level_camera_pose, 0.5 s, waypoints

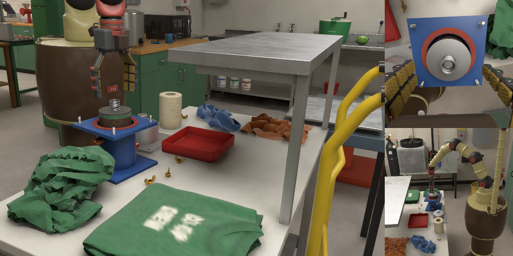R -222 240 1002, -1 100 1, -58 0 -81, 112. Camera 483, 1 33 94, 100 -3 0
R444560501499600501442500419112

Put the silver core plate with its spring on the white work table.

R444569500499600501442500419112
